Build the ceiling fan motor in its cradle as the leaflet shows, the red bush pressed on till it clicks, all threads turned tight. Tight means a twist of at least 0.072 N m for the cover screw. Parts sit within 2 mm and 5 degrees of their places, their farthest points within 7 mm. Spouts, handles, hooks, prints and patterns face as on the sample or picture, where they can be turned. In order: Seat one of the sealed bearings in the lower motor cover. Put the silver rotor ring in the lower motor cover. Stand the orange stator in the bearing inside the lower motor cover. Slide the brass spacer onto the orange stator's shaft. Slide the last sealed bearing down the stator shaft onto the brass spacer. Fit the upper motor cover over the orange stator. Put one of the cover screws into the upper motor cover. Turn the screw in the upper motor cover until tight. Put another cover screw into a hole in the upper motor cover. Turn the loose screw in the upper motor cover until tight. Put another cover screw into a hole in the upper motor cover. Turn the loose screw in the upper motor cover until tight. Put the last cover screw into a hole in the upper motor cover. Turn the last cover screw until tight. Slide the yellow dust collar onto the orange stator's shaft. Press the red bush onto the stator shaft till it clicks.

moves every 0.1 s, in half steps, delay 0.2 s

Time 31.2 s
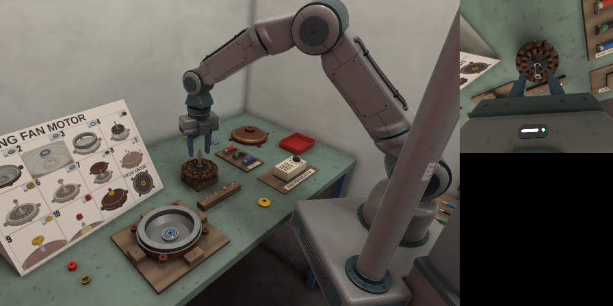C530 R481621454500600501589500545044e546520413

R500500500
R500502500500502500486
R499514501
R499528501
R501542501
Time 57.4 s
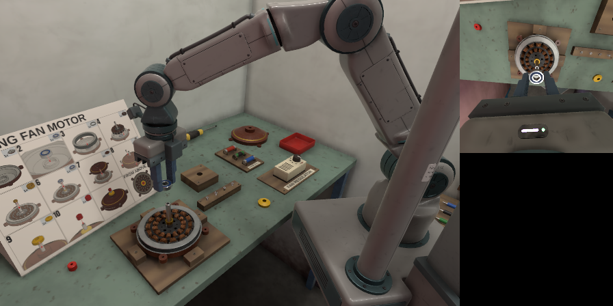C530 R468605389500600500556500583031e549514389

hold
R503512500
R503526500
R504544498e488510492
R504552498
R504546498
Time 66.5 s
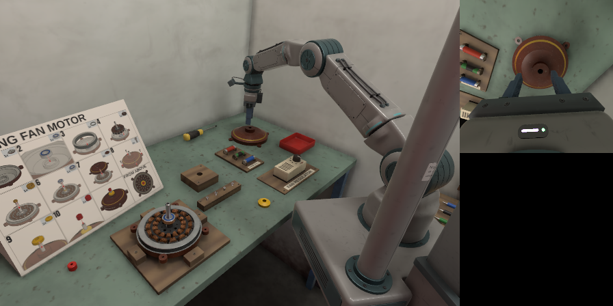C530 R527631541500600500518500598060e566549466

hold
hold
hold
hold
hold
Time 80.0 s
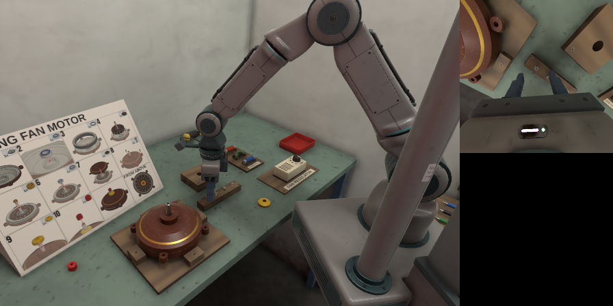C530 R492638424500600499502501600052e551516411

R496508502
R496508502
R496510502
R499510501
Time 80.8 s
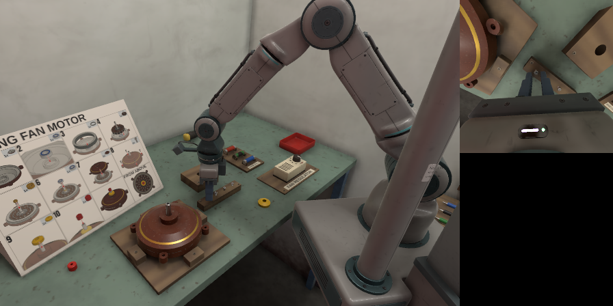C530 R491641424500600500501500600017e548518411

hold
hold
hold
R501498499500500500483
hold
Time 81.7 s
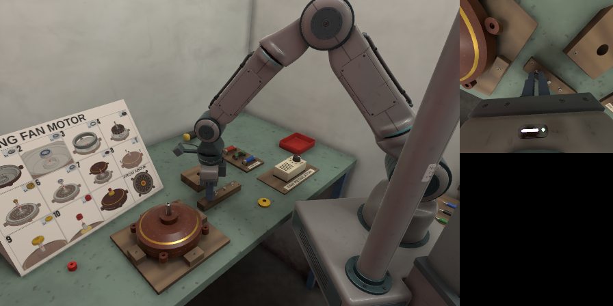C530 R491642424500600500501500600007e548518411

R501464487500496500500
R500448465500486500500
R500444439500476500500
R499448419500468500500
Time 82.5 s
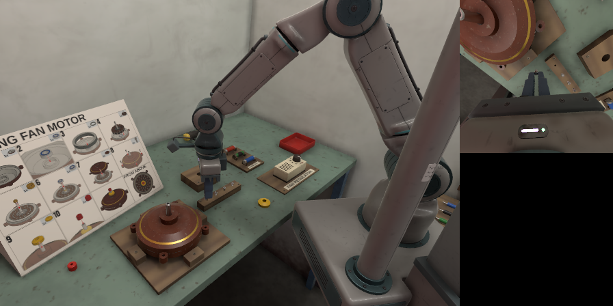C530 R491627406500600501476499597007e557510402

R499512431500476500500
R500524462500488500500
R502522489
R500512500
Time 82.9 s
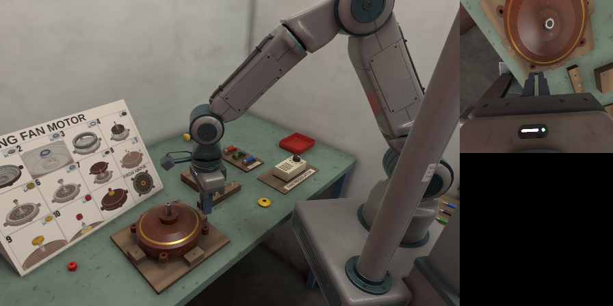C530 R491627390500600500457500590007e555510398

hold
hold
hold
R501500501
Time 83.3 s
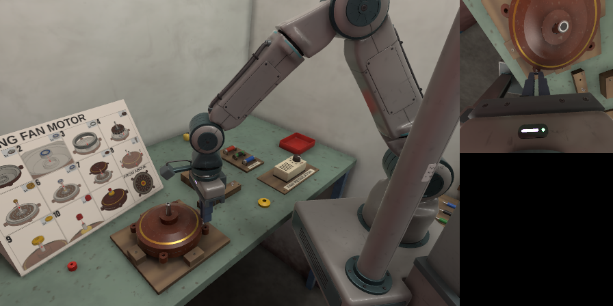C530 R491629389500600500457500590007e554511398

R506504503
R507508504
R507510504
R506510503
R503510503
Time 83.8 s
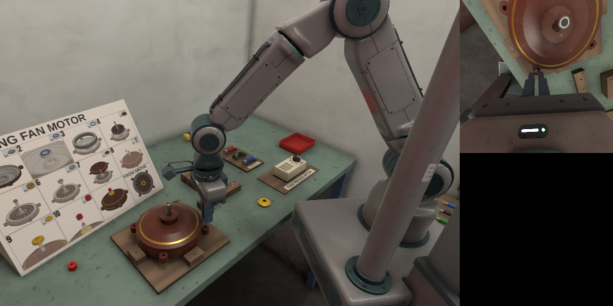C530 R492630390500600500457500590007e554511398

R501512501
R500512500
R500512500
R500510500
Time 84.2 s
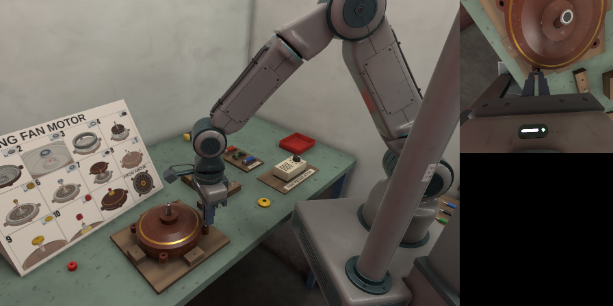C530 R492633390500600500457500590007e553512398

R500510500
R500510500
R500510500
hold
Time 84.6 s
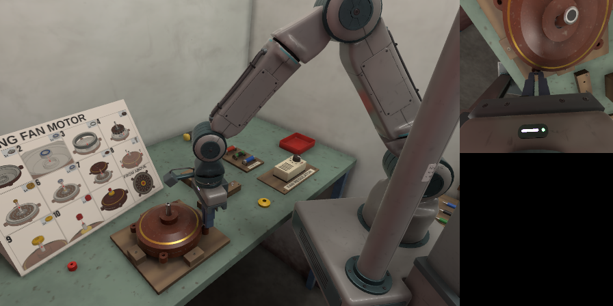C530 R492635390500600500457500590007e551513398

R500500500
hold
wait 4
R500500500500524500500
R501500499500550500500
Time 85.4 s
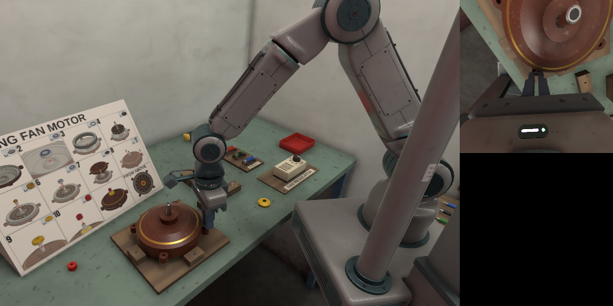C530 R492636390500600500457500590007e551513398

R501500499500574500500
R501500499500586500500
R500500497501590499500
R500500497501582499500
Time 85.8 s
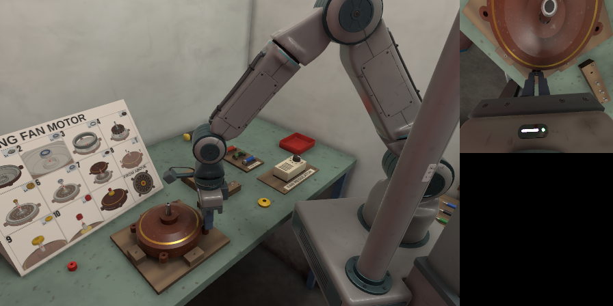C530 R492636389500600499493501600007e551512394

R500500500500552500500
hold
hold
R500500503
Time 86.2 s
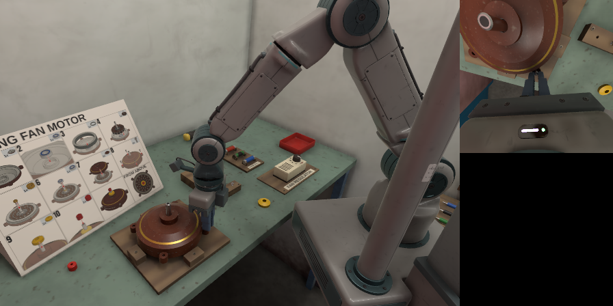C530 R492636388500600499539501592007e551512390

R500500500500500500500
hold
hold
hold
R500500500500500500500
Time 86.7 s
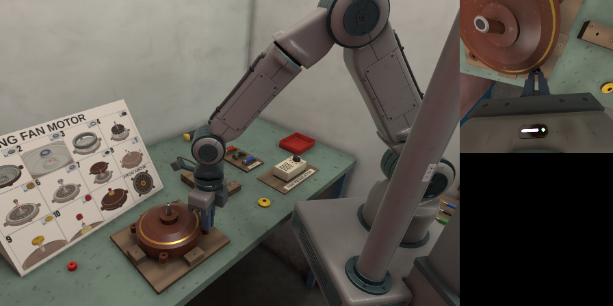C530 R492636388500600499540501592007e551512390

hold
hold
hold
R500500500500500500510
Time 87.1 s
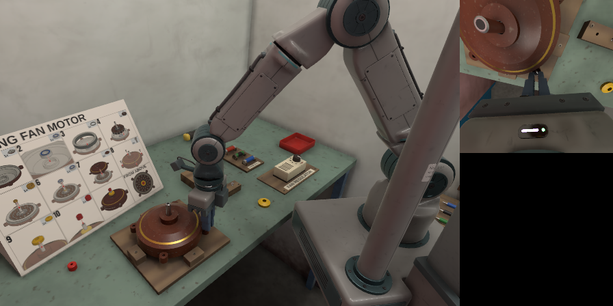C530 R492636388500600499540501592007e551512390

R500500500500500500505
hold
hold
hold
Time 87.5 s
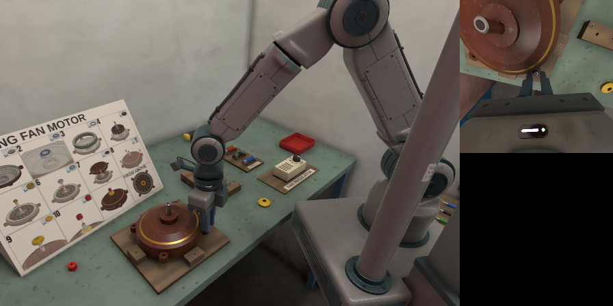C530 R492636388500600499540501592012e551513390

R504500498501504501500
R510498498503512500500
R514498497501532499500
R514498497501556499500
R516500498501574499500
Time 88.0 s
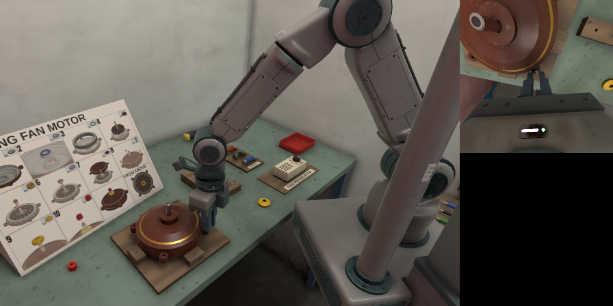C530 R494635388500600500549500587012e552512389

R517500502503582500500
R514500505501584501500
R510500507500584500500
R504500507500582500500
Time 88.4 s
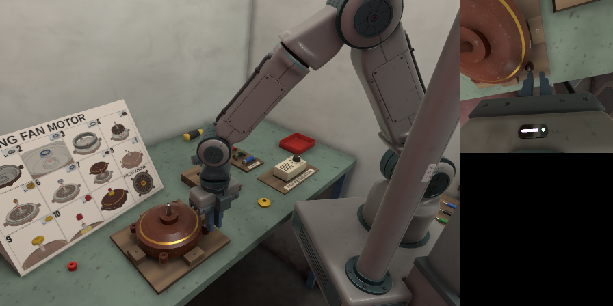C530 R497635388500600501587499549012e554511383

R500502508500578500500
R500502508501566501500
R499500510500554500500
R500500508500534500500
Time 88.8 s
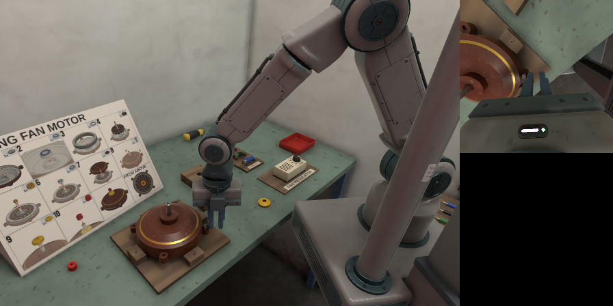C530 R497636389500600500600500497012e554511380

R500500506500516500500
R501500501
hold
hold
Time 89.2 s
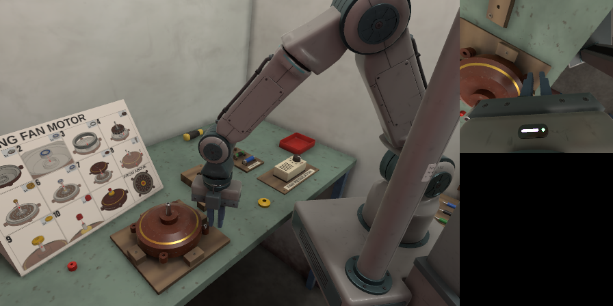C530 R497636391500600500598500481012e554512379

R497500497
R491502495
R488504489
R491502483
R491500478499500501500
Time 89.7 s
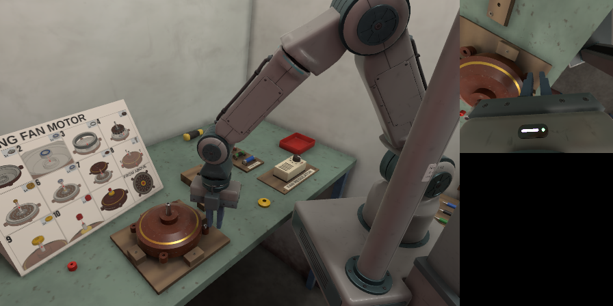C530 R496636390501600500598500481012e553512378

R491500475
R495500479
R501500487
R506500503
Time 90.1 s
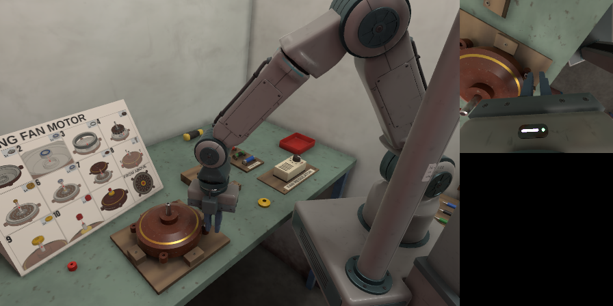C530 R495636386501600500598499481012e553513377

R509500522
R505500530
R496500521
R492500503
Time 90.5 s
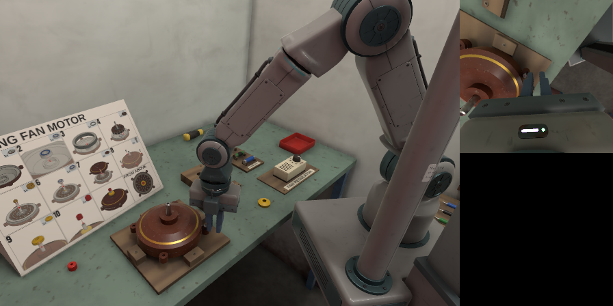C530 R497636389500600500598500481012e553512378

R494500489
R492500479
R491500475
R495500479
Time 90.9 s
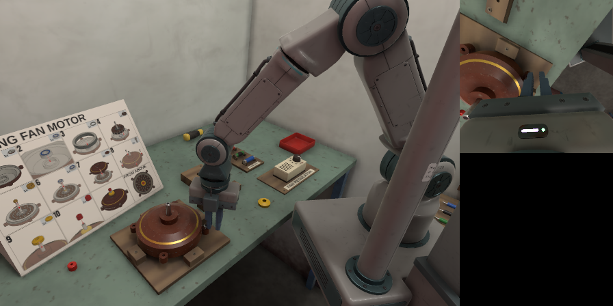C530 R496636388500600500598500481012e553513378

R501498487
R506498503
R509500522
R504500528
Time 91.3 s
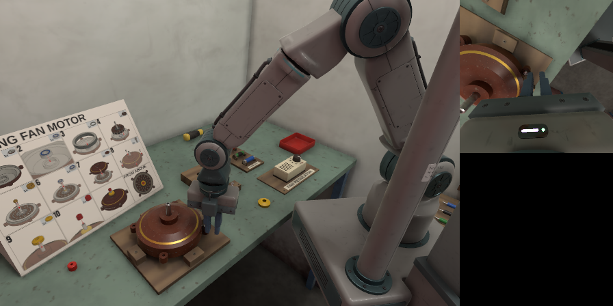C530 R496636385500600500598500481012e553512377

R498500520
R493500502
R494500489
R492500479
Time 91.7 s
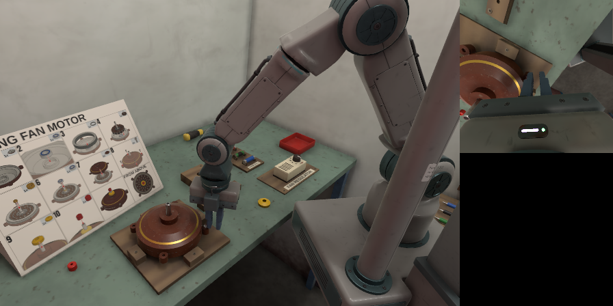C530 R496636389500600500598500481012e553512379

R491500475
R495500479
R501500487
R506500503
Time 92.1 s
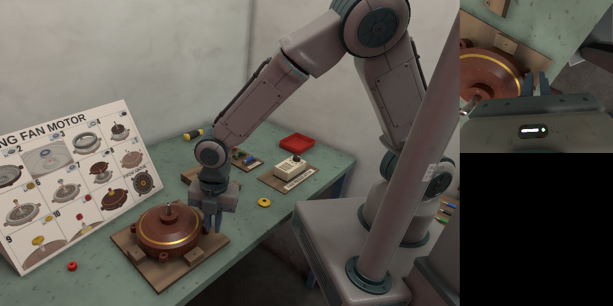C530 R495636386501600500598499481012e553513377

R509500522
R505498530
R498498520
R493500502
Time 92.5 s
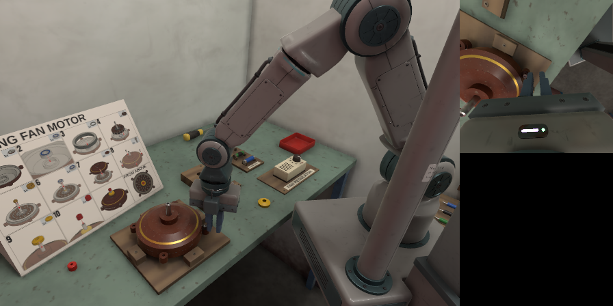C530 R497636389500600500598500481012e553512378

R493500487
R492500479
R491500475
R495500479
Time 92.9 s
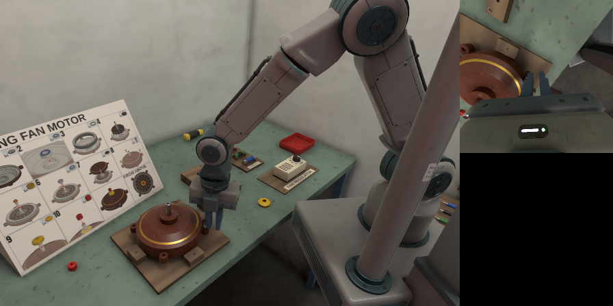C530 R496636388500600500598500481012e553512378

R501500487
R506500503
R509500522
R508500527
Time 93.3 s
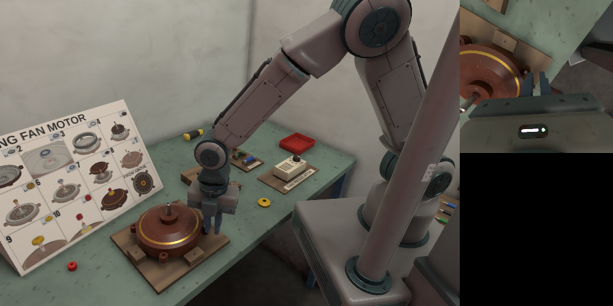C530 R496636385500600500598500481012e553512377

hold
hold
R500498500
R496500504
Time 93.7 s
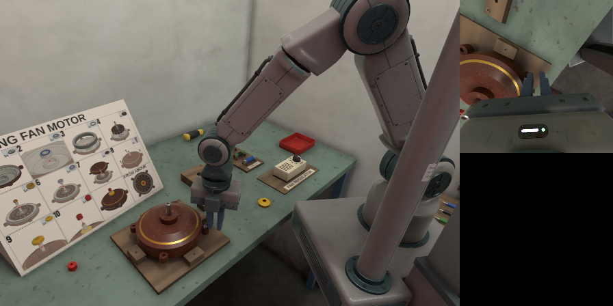C530 R497636389500600500598500481012e553512379

R492500506500502500500
R490500496
R492500485
R491500478
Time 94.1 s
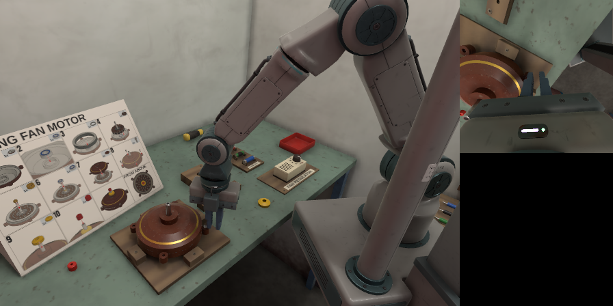C530 R496636389500600500598499480012e553512379

R491500475
R495498482
R503498491
R506498511
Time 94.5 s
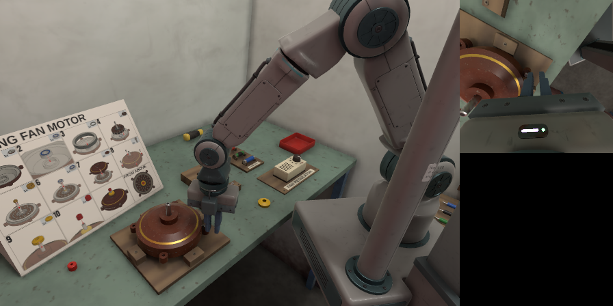C530 R495636386501600500598499480012e553513377

R508500527
R502500527
R496500513e497502497
R493500496
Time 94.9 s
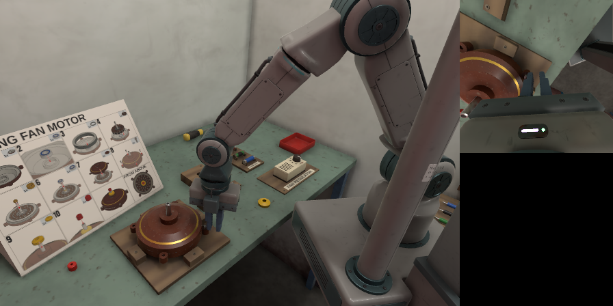C530 R496636389500600500598500480012e553512379

R491500486
R491500478
R491500475
R497500480
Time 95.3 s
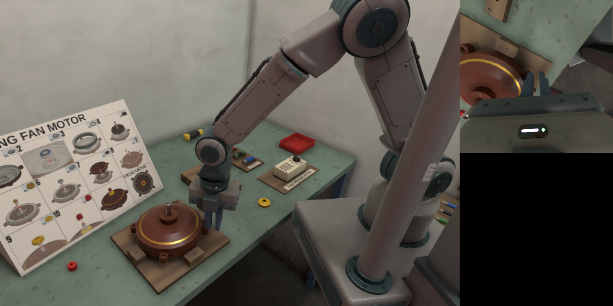C530 R496636387501600500598499480012e553513377

R503500491
R506500511
R508500527
R502500527
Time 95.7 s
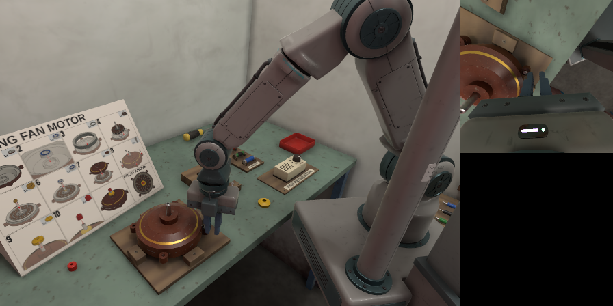C530 R496636386500600500598500480012e553512376

R495500514
R493500496
R492500485
R491500478
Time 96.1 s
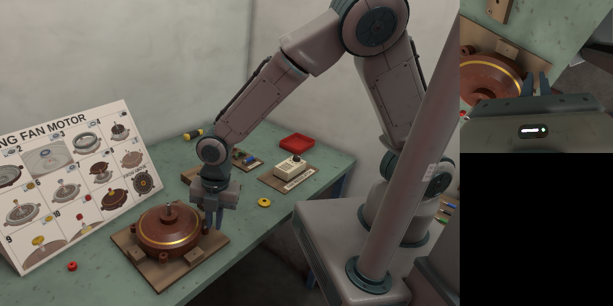C530 R496636389500600500598500481012e553512378

R491500475
R497498483
R503498491
R506498511
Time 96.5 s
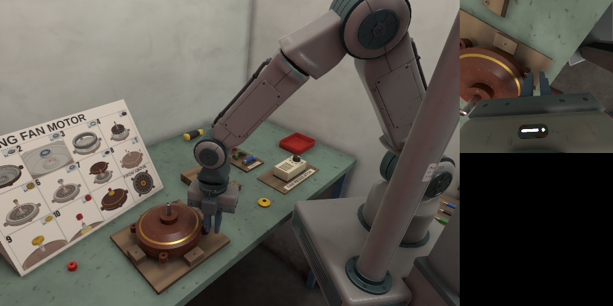C530 R495636386501600500598499480012e553513376

R508500527
R502500527
R495500514
R493500496
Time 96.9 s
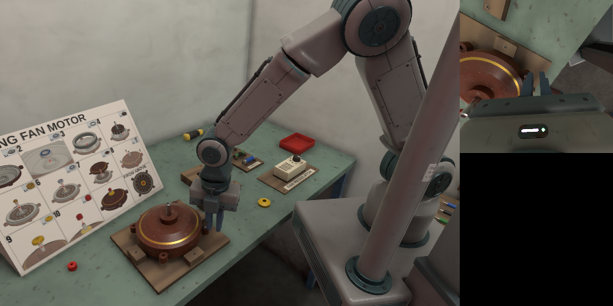C530 R496636389500600500598500480012e553512378

R492500485
R491500478
R491500475
R497500480
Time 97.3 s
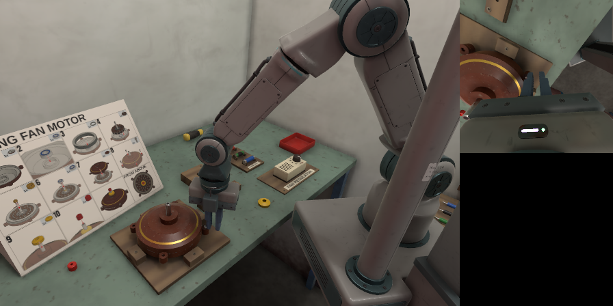C530 R496636388501600500598499480012e553513377

R503500491
R506500511
R508500527
R506500522
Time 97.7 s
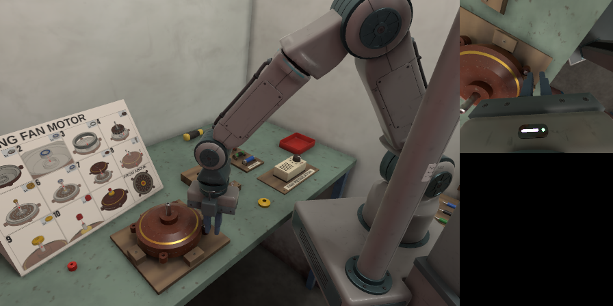C530 R496636386500600500598500481012e553512376

hold
hold
R500498500
hold
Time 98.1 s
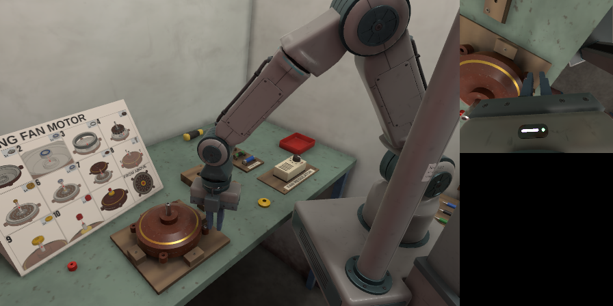C530 R497636389500600500598500481012e553512378

hold
R497500503
R493502504
R491502497
R493500487501500501500
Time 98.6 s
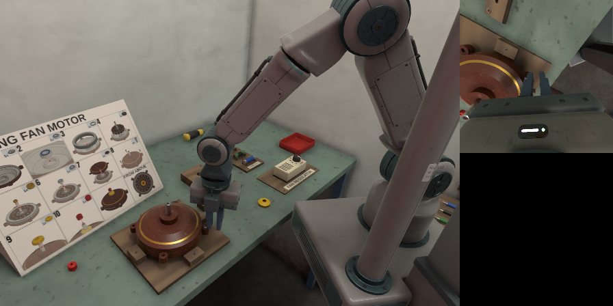C530 R496636389500600500598500481012e553512378

R492500479
R492500476
R497500483
R501500490
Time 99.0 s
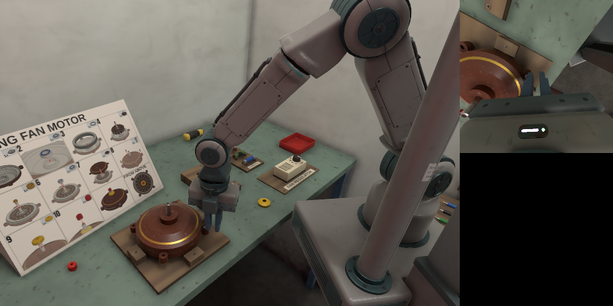C530 R495636387500600501598500480012e553513376

R504500498
R505500510
R499500513
R495500509
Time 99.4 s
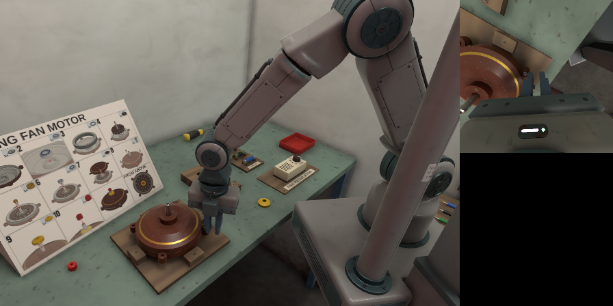C530 R496636386500600500598500481012e553512376

R494500500
R496500496
R494500492
R494500489
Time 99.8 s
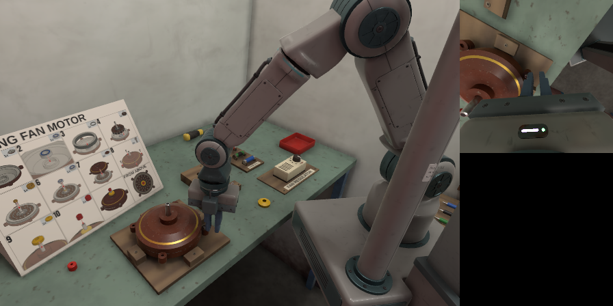C530 R495636387500600500598500480012e553513377

R498500487
R503500494
R507500510
R508500527
